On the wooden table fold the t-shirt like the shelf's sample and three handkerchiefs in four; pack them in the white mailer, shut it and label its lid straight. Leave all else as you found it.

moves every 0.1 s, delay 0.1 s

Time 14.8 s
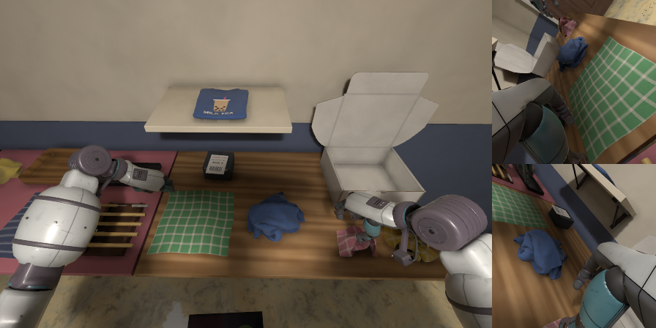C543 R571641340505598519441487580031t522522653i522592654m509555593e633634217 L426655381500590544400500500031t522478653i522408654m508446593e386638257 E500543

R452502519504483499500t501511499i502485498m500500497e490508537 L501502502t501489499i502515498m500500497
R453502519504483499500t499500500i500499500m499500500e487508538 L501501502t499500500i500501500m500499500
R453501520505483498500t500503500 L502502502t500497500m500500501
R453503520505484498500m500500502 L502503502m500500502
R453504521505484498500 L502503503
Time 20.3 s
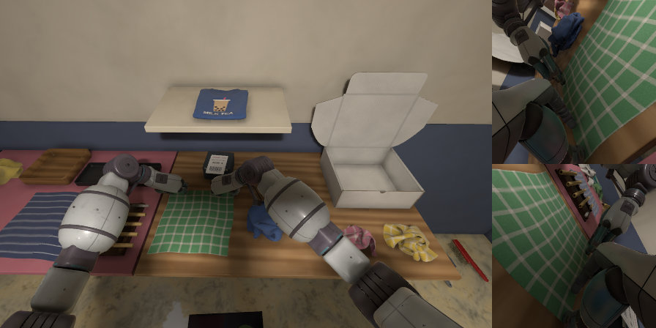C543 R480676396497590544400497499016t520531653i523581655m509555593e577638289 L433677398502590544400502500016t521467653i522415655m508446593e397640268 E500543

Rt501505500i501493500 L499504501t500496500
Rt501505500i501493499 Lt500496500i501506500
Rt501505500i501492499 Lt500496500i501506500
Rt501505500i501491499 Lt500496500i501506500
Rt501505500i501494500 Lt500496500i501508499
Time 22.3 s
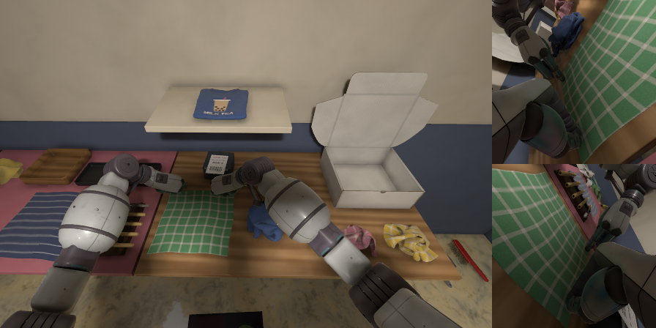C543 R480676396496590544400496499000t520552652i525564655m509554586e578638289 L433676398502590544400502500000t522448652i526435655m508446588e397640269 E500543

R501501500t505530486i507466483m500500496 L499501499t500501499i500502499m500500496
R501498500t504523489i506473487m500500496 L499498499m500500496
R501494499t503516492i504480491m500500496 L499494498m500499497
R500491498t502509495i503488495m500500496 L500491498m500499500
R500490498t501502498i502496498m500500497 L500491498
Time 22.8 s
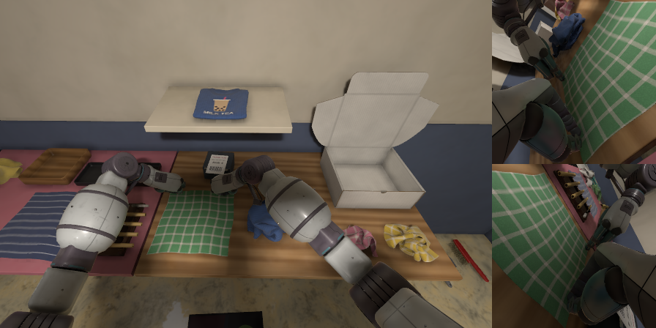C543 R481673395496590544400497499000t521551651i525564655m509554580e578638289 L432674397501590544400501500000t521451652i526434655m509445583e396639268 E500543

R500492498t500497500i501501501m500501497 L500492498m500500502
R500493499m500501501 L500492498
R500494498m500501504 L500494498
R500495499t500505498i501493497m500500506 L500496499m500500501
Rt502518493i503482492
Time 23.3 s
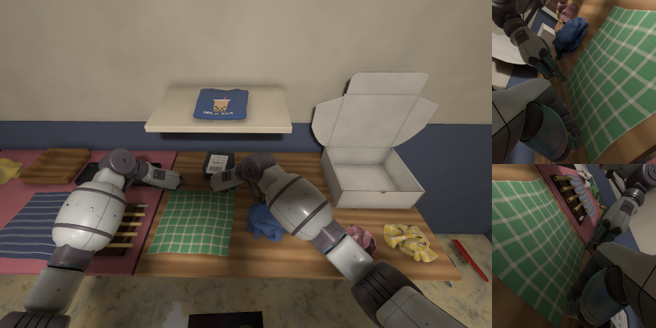C543 R481669394496590544400497499000t520547651i526563655m509555581e579637289 L432670396501590544400501500000t521451652i526434655m508445585e395639268 E500543

Rt503523491i504479490m500500499
Rt502515494i501489494m500500496 L500501500
Rt501507497i499498498
Rt502498500i502503501m500500497 Lt500498500
Rt501495501i499504502m500501499
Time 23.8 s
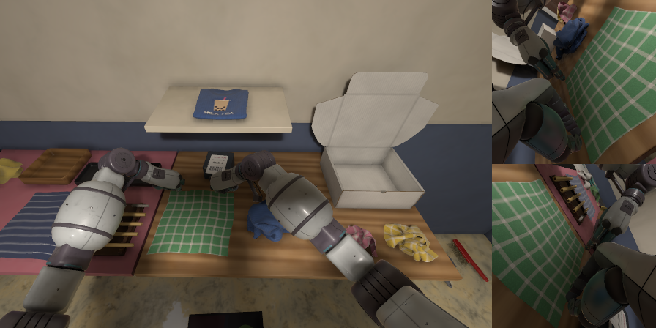C543 R481669394496590544400497499000t519551650i528563654m509555579e579637290 L432670396501590544400501500000t521451652i526434655m508445585e395639268 E500543

R500501499t500488502i498508503m500499514
R500502499t500492501i499505501
Rt500495501i499501500
Rt501498501
Ri499501500
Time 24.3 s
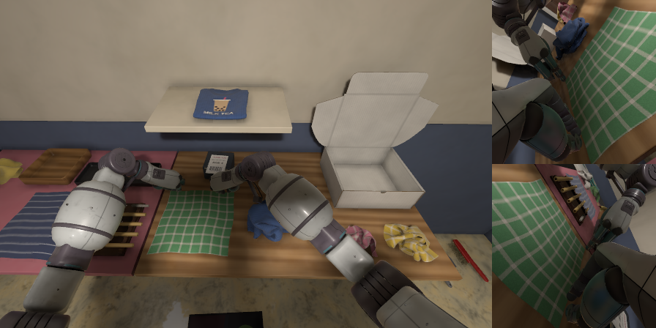C543 R481670394496590543400497499000t520540652i526565655m509554593e579637289 L432670396501590544400501500000t521451652i526434655m508445585e395639268 E500543

Rt501500501i499501500
Rt500501500 Lt500499500i500499501m500500501
Rt500502501 Lt500511502i499482503m500502513
Rt500503501i499503501 Lt499533505i499459503m498489543
Lt501547503i503445499m497456564
Rt501505500 Lt501551498i505458497m497426554
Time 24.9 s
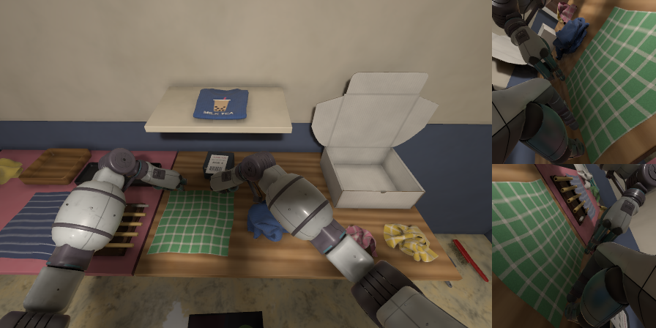C543 R481670394496590543400497499000t521542653i525564655m509554593e579637289 L432670396501590544400501500041t521478657i525397659m507437627e395639268 E500543

Rt501506500i500501500 Lt501535495m499434527
Rt501506500i500499500 Lt500521495i502488497
Rt500505500 Lm501486499
Rt500502499i500499500 Lt500503499
Rt501509497i502490497m500500498 Lm500498500
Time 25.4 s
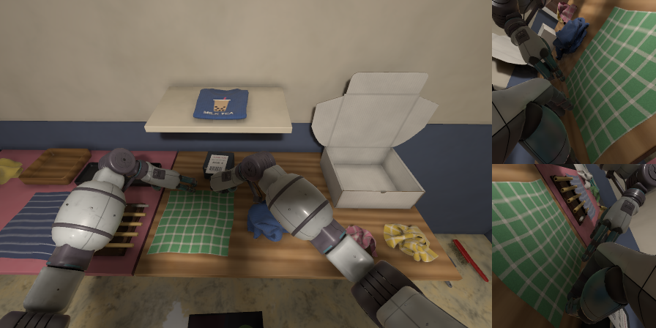C543 R481670394496590543400497499000t521548654i525566655m509554593e579637289 L432670396501590544400501500119t522514652i530370653m506370654e395639268 E500543

Rt501503499i501495499m500499496
Ri500497499
Rt500501500i499502501m500499499
Rt499486503i499516504m499500515
Rt500471504i500542504m498517544
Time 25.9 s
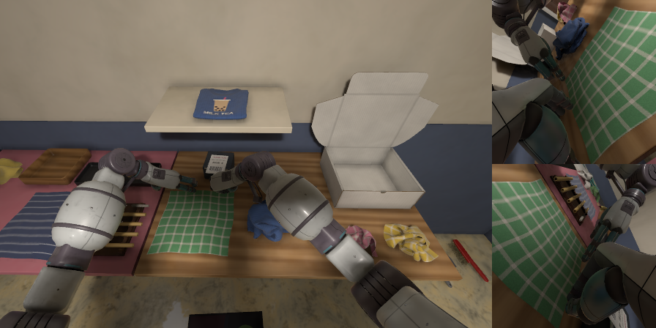C543 R481670394496590543400497499000t521546654i525567656m509552592e579637289 L432670396501590544400501500119t522514652i530370653m506370654e395639268 E500543

Rt501455502i503553501m497554561
Rt501453496i504548496m498566548
Rt501466494i505528495m499555522
Rt500480495i503516496m500527503
Rm500516500
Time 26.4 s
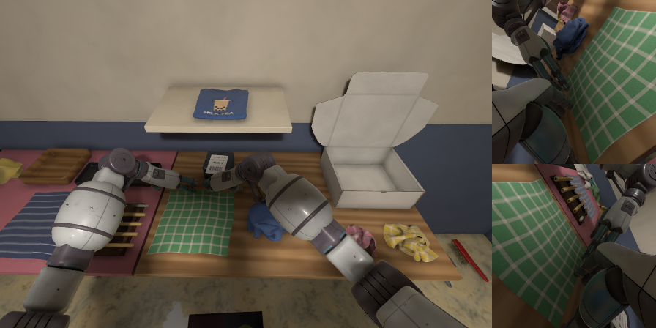C543 R481670394496590543400497499113t522490653i529626655m506620654e579637289 L432670396501590544400501500119t522514652i530370653m506370654e395639268 E500543

Rt500496499m500510500
Rt500499500
hold
Rt500504501m500499500 Lt500496501i500503501m500501500
R500498495499500499500t500509501i500496501m500496500 L500499494499500500500t500491501i500508501m500504500
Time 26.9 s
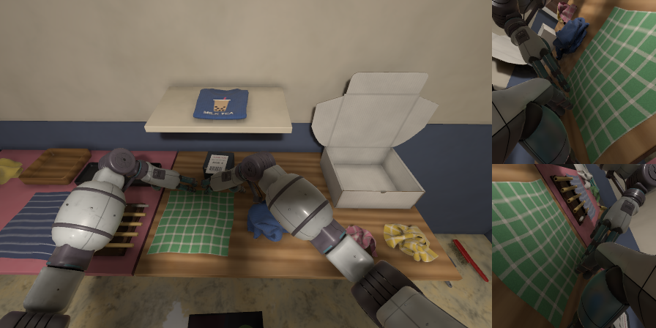C543 R481670394496590543400497499119t522487652i530630653m506630654e579637289 L432670396501590544400501500119t522514652i530370653m506370654e395639268 E500543

R499496487498500499500t500511501i500493501m500492500 L500496486497500500500t500488501i500511501m500508500
R498493476496500499500t499512501i500490501m500490500 L498493474496500500500t500488500i500511500m500510500
R497490466494500499500t499511500i500490500m500489500 L497490463494500501500t500489500i500510500m500511500
R496489461493501498500t500511500i500490500m500489500 L497489457493500501500t500489500i500510500m500511500
R495490459492501498500t500511500i500490500m500489500 L498489456492500500500t499489500i500511500m500511500e487502476
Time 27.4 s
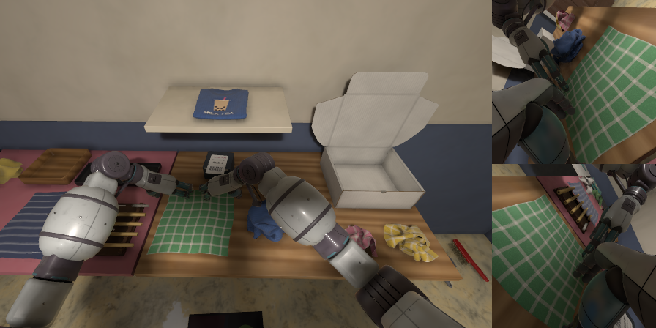C543 R480666381499593537400499499091t521504653i530616655m506616654e582639286 L432666381500593536400500500090t522496653i530387655m506384654e389639259 E500543

R495492459491500499500t500511500i500490500m500489500 L498492457491500500500t500488500i500511500m500511500e489502477
R496493459489500499500t500505500i500489500m500489500 L499494458490500500500t500494500i500511500m500511500
R496496458488500499500t500503500i500489500m500489500 L500495459488500500500t500496500i500505500m500511500
R496498457487500500500t500502500i500495500m500495500 L500498459486500500500t500497500i500504500m500505500
R496501457486500500500t500503500i500496500m500496500 L500501459486500500500t500497500m500504500
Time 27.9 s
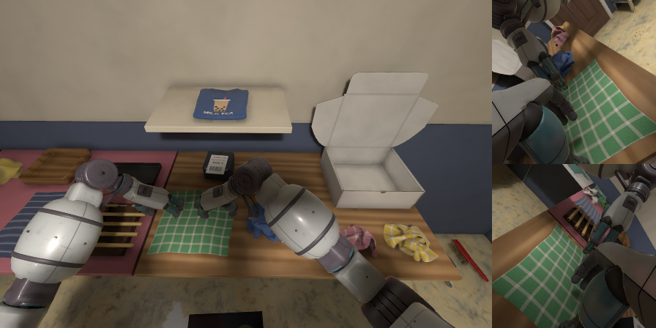C543 R478663358500598519400500500066t521514653i530600655m506600654e584642281 L431663358500598519400500499065t521485653i530400655m506400654e383639248 E500543

R496502458485500500500t500503500i500498500e497509488 L500502460486500500500i500503500m500501500e493500486
R497508461487500500500t500499500i500499500m500499500e497510486 L501508464487501499500t500491500i500507500m500504500
R498516466490500500500t500505500i500496500m500497500e499510483 L501516469490501499500t500500501i500501500m499500500
R498521475494500500500t500501500i500499500m500499500 L500521476494500500500t500494500i500503500m500503500
R499521483t500503500i500498500 L500520484t500503500i500496500m500499500
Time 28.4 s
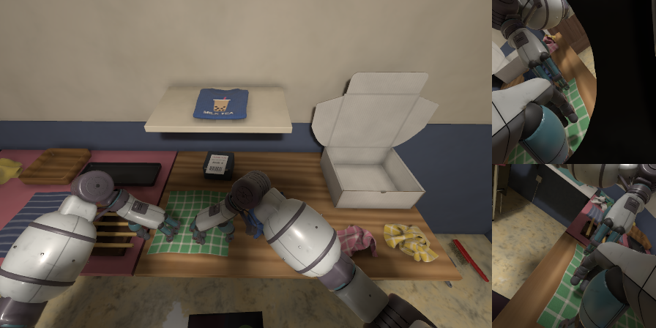C543 R476669338500600500400500500059t521518653i530597655m506597654e584646273 L431669340500600501400500500057t522481653i530404655m506402654e380640239 E500543

R500515491t500500499i500501500m500501500 L500515492499500500500
Rt500500499 L500507497i500497500m500499500
R500501500t500499500
Rt500500501 L500500500
hold
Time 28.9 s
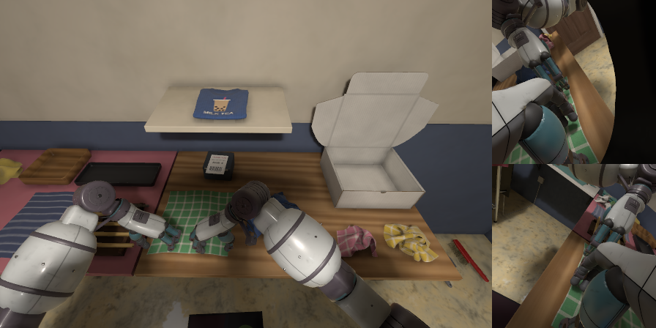C543 R476673336500600500400500500060t521517653i530598655m506598655e584647270 L431673338500600500400500500060t522482653i530402655m506402654e380640236 E500543

hold
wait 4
R500499501
hold
hold
hold
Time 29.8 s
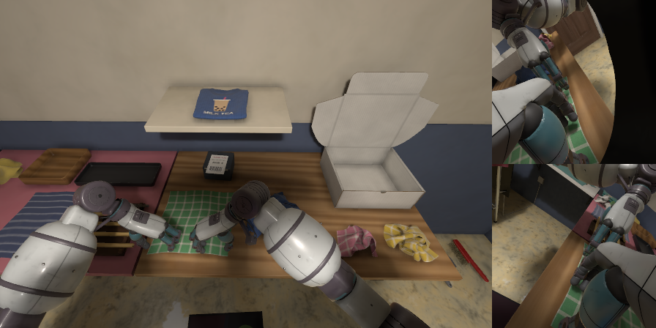C543 R476672336500600500400500500060t522518654i530598655m506598655e584647270 L431673338500600500400500500060t522482653i530402655m506402654e380640236 E500543

R499503501 L500503501500500499500
R499506503500500501500 L501505503500500498500
R499508504 L501507503500500498500
R499507505500500502500 L501506504500500498500
L500504502
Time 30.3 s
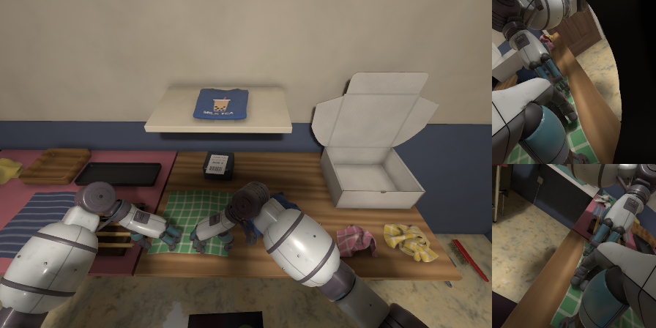C543 R476675338498600500400498500060t522518654i530598655m506598655e584648270 L432675339503600500400503500060t522482653i530402655m506402654e381641237 E500543

hold
hold
hold
R500501500
R500502500 L500502500
R500504500 L500503500
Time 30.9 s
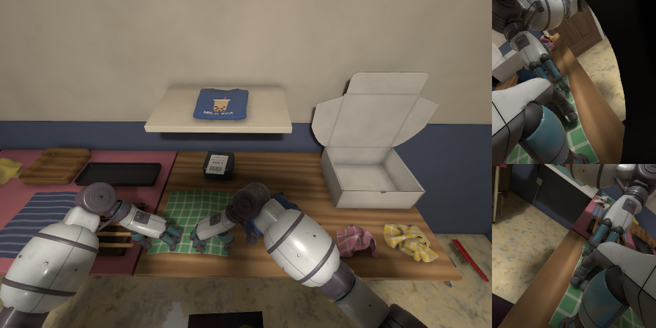C543 R475676338498600500400498500060t522518654i530598655m506598655e584648270 L432676339503600500400503500060t522482653i530402655m506402654e381641237 E500543

R500504500 L501504500
R500505500 L501504500
Rt500500499 L500505500
L500505500
hold
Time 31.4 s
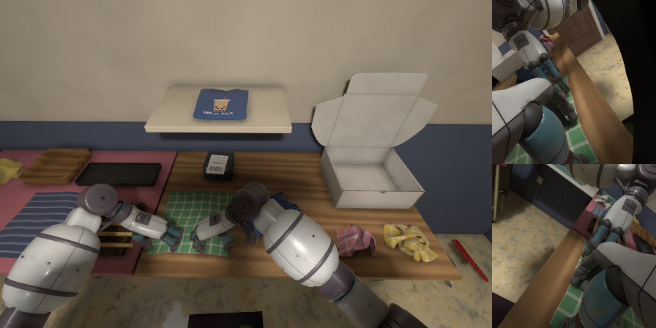C543 R475676339499600500400499500060t521518653i530598655m506598655e583648270 L432677339503600500400503500060t521482653i530402655m506402654e381641237 E500543

R500503501 L500504501
hold
R500504501
Rt500500501 L499503500
R500503500 Lt499500501
hold
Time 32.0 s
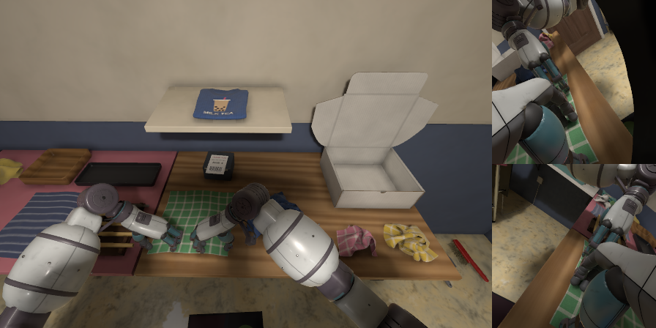C543 R475676338499600500400499500060t521518653i530598655m506598655e583648270 L432677339502600500400502500060t522482653i530402655m506402654e381641237 E500543

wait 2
Rt501500500 Lt499501500
R500504501500500499500 L500504500500500501500t499502500
R500504501500500498500 L501504500500500503500
Lt500502500
R500504500
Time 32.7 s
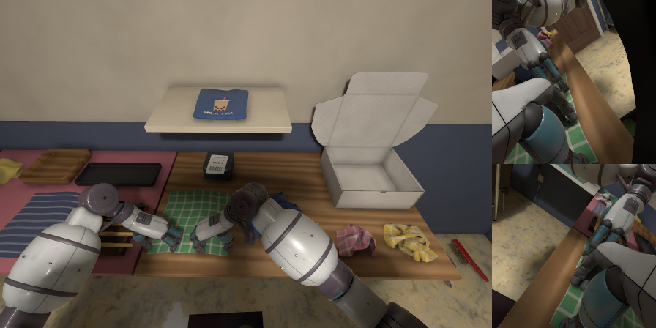C543 R475676338500600500400500500060t522518653i530598655m506598654e583648271 L432677339500600500400500500060t521483654i530402654m506402654e381641237 E500543

Rm500501500
Lt500499499
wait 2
R500505500t500504500i500496500m500497500 Lt500497500i500503500m500503500
Rt500507500i500493500m500493500 Lt500494500i500507500m500507500
Rt500511500i500490500m500490500 Lt500490500i500510500m500510500
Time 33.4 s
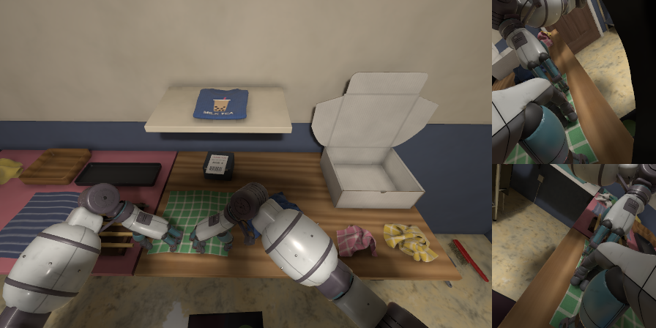C543 R475676338500600500400500500059t521518653i530597655m506597654e583648271 L432677339501600500400501500058t521481653i530403654m506403654e381641237 E500543

R501504501t500512500i500488500m500489500 Lt500489500i500512500m500511500
R501505501t500511500i500500499m500489500 L499504501t500490500i500499500m500511500
Rt500510500i500502499m500495500 Lt500491500m500505500
Rt500503500m500496500 Lt500498500m500505500
R500505500t500504500 Lt500498500m500502500
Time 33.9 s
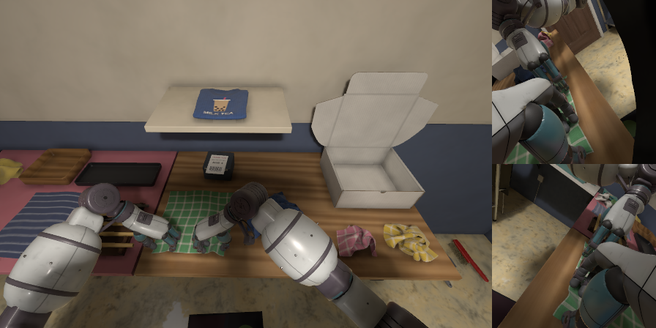C543 R475676339500600500400500500038t521531654i530595654m506583654e583647271 L432677340501600500400501500036t521468653i530405654m506417654e381641238 E500543

Rt501506499i500496500 Lt500502500i500501500m500499500
R500504500t502519495i500487498m500494498 L499504500t501489498i500509499m500503499
Rt503532489i500479496m500490496 Lt502476493i500517497m500507497
Rt503531488i500476495m500489496 Lt504467489i500523495m500511496
R501504500t502519492 Lt503474490i500524495m500510497
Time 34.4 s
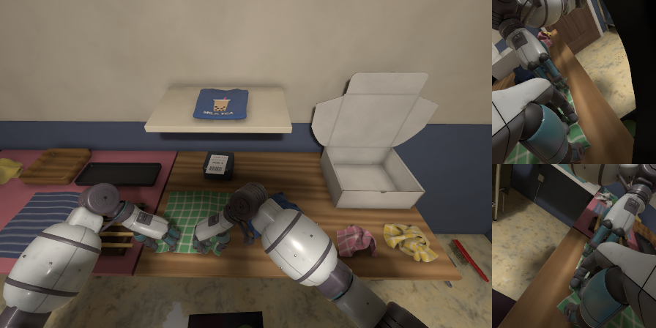C543 R475676338500600500400500500008t523553647i530589654m506575652e583648271 L432677339501600500400501500017t522453650i530408654m506423653e381641237 E500543

R503504501t500505499i499483496m500496500 Lt501487495
R503504500t499495504i499491498 Lt499500501i499513497
R503505500t498490506i500494499m500500501 L497504500t499508505i499510498m500501501
Rt498488506i500496500m500501502 Lt498512506i500507499m500499502
Rt498489505i500497500 Lt498512506i500505500m500499502
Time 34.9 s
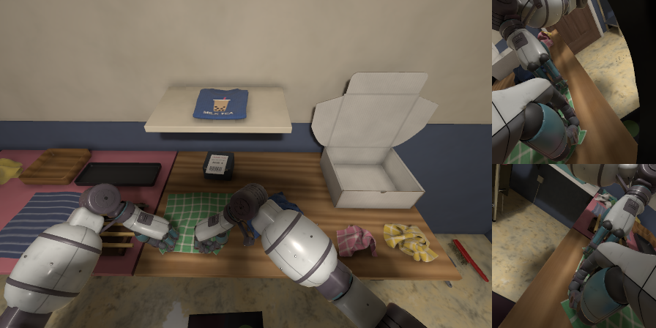C543 R474677338499600500400499500000t524558647i530582653m506570651e583648271 L432677339501600500400501500000t524439646i530417653m506431651e382641237 E500543

R502506500t499491504i500498501m500501502 Lt499510504i500504500m500499502
Rt499493503i500499501 L497505500t499508503i500503500
Rt499495502 Lt500506502i500502500m500499501
R502506501 Lt500505502
Rt500497501 L498504500t500504501i500501500
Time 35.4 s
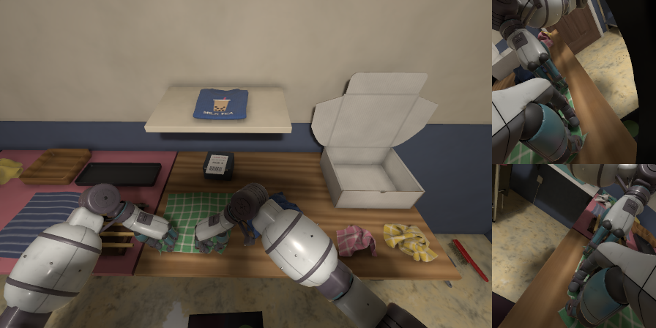C543 R475676339499600500400499500009t522547652i530583654m506571654e583648271 L432677340501600500400501500010t522453651i530415654m506429654e381641237 E500543

Lt500503501
R501505500t500497501i500499500 Lt500503501m500499501
Ri500501500
Rt500497501
Rm500500501 Li500501500
Lt500502500
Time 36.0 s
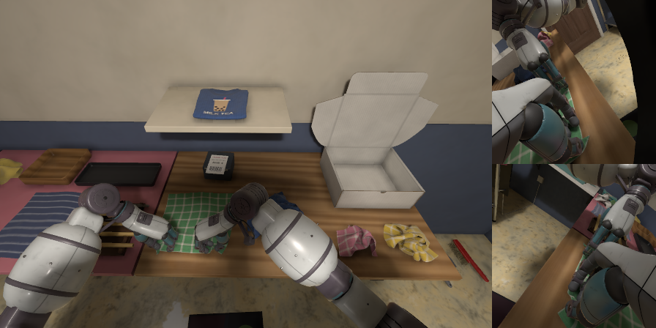C543 R475676338499600500400499500011t522546652i530584654m506571654e583648271 L432677339501600500400501500015t522456653i530414654m506428654e381641237 E500543

Rt500504499i500495499m500498500 Lt500495498i500506499m500502499
Rt502515494i500487497m500494497 Lt501484494i500513497m500506497
Rt503527489i500479494m500490496 Lt503472489i500521495m501510496
Rt503526488i499477493m500491495 Lt503474489i499522494m501509496
Rt502517492 Lt502484493i499521494
R504505501t501507497i499479493m501496498 Li499521493m500504498
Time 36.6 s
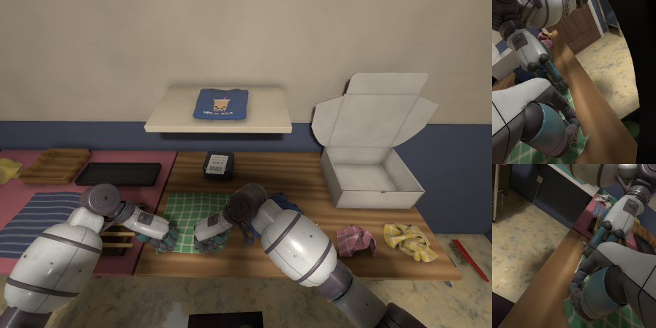C543 R474676338499600500400499500000t524570643i529580654m506561650e583648271 L433677339501600500400501500000t525431643i530419654m507437651e382641237 E500543

R500500501500500500500 L500500501500500500500m500504499
Rt501505498i500479493 Lt500494498i500521493
Ri500479493m500497500 Lt501493497i500521493m500504499
Rt501506497i500479493 Lm500504499
Rt501507497 Lt501492496i499521493
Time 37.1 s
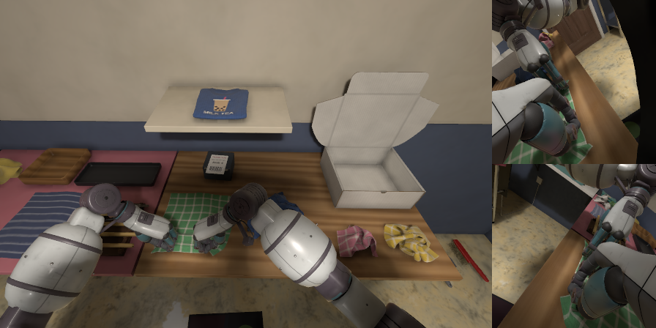C543 R474676338498600500400498500000t524570644i530579654m507559650e583648270 L433677339502600500400502500000t524432644i531421654m506440650e382641237 E500543

Ri499478493m500497499 Lm500503499
R502502500t501508496i499478492 Lt497521509i499497501m499495504
Rm500497499 Lt497517509m499498504
R502501500t501509496i499478492m500497499
R501498500 L499498500t498505503m500502501
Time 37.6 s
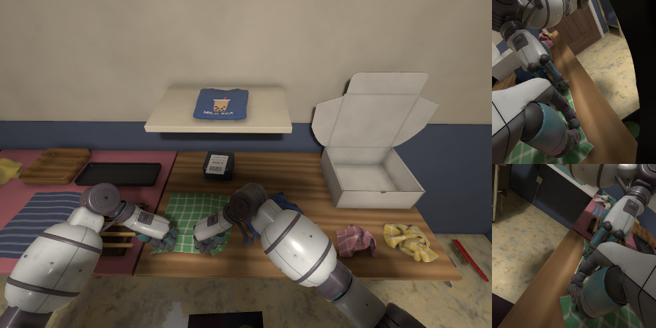C543 R474676338499600500400499500000t524569644i530578654m506558650e583648270 L433677339501600500400501500000t522447652i530417655m505438654e382641237 E500543

R501495501i499478492 L499495501t499498501
R501491502t502510495m500497499 L499491502t500497499i500506498
R500489502 L500489502t501484494i500515496m501506497
R500488502 L500488502t503472487i500523493m501510494
R500488503t502511495i498477491 L499488502t503469484i500525491m501512493
